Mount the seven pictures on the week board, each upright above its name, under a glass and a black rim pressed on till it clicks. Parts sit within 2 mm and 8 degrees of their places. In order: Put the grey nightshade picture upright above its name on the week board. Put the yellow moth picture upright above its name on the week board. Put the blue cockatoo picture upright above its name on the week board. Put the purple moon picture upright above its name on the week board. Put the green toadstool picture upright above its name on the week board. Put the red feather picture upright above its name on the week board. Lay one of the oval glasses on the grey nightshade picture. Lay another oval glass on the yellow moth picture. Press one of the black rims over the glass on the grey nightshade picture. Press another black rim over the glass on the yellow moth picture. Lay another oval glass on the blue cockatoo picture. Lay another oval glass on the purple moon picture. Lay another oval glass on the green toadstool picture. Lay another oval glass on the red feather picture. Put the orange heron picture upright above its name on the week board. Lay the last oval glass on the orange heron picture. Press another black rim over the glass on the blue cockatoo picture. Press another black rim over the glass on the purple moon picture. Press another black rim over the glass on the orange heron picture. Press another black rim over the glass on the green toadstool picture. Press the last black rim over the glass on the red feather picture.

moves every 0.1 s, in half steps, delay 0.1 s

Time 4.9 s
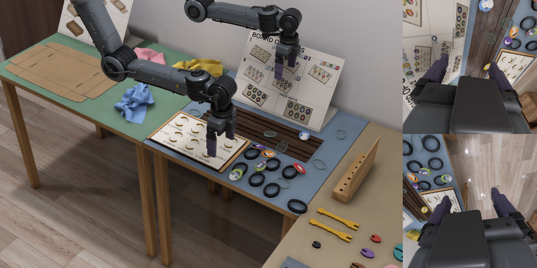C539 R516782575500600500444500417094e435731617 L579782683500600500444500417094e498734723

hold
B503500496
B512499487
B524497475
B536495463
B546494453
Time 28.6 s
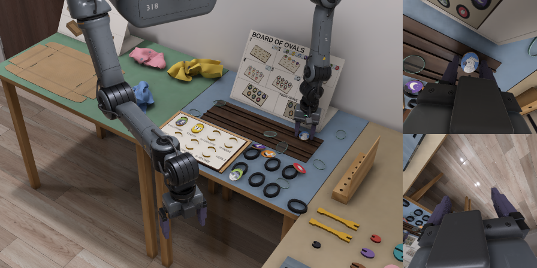C539 R489782490500600500410500457094e440731566 L600838656500600500595500469049e603694671

hold
hold
hold
L498492501500500500494
L498474501
L478464500500502500500
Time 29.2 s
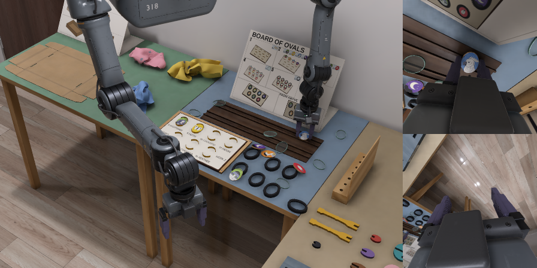C539 R489782490500600500410500457094e440731566 L600838656500600500595500469039e603694671

L442464500500506500500
L406472500500508500500
L386480499500510500500
L376486499500512500500
L371492498500512500500
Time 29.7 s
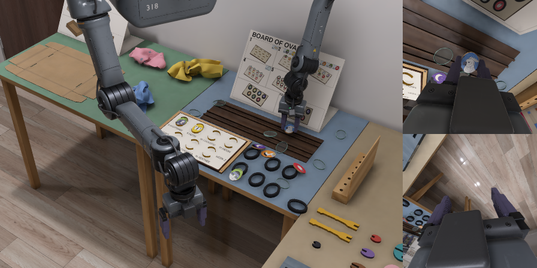C539 R489782490500600500410500457094e440731566 L582829656500600500593500463039e604689675

L372496499500512500500
L374498498500512500500
L375500500500510500500
L372504499500510500500e462564482
L376508499500512500500e454568478
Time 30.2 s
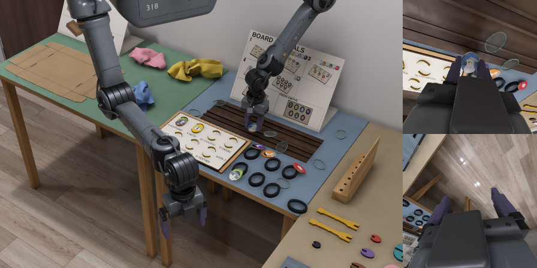C539 R489782490500600500410500457094e440731566 L546828656500600500588500453039e597700674

L384510499500512500500
L399514500500508500500
L417518498500506500500
L441518499500506500500
L467520501
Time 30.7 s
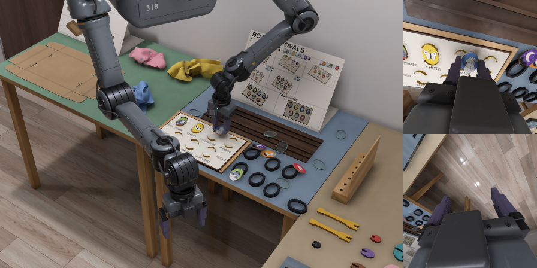C539 R489782490500600500410500457094e440731566 L517832656501600500584500445039e584717669

L487518502
L496510501
L500504500
hold
hold
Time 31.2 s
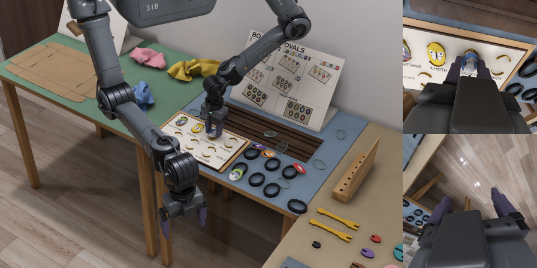C539 R489782490500600500410500457094e440731566 L512835656501600500583500444039e579721667

L501506497
L501512497498498501500
L500514500
L501514502
L500508500
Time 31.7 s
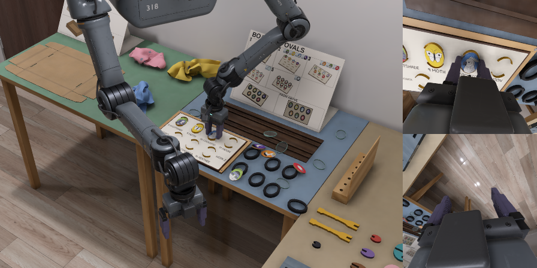C539 R489782490500600500410500457094e440731566 L512838656500600500583500445039e578722667

hold
hold
L500500500500500500510
hold
hold
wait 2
